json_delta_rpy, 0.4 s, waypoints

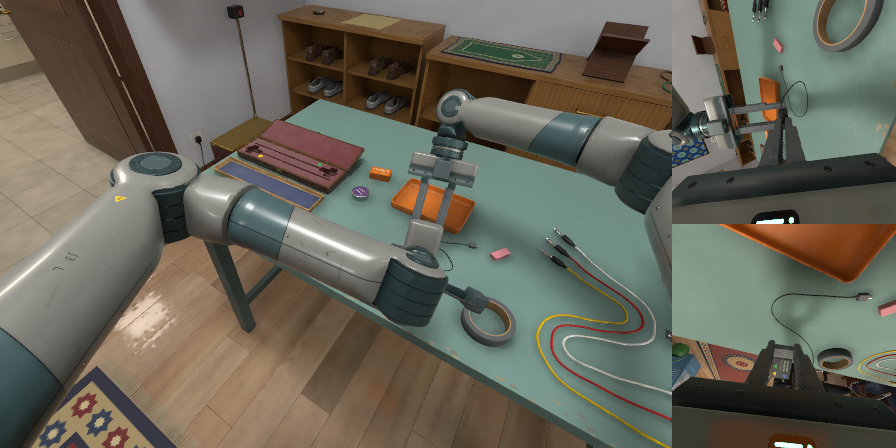R 583 -268 77, -49 29 -82, -50 -86 0, 34. L 520 -234 119, 71 -41 -57, -50 28 -82, 6. Camera 137 -14 583, 70 -10 -70, -14 -99 0

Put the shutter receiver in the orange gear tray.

{"right": {"position": {"x": 0.1, "y": 0.2, "z": 0.1}, "grip": 0.00}, "left": {"position": {"x": 4.3, "y": -2.5, "z": -3.8}, "grip": 0.00}}
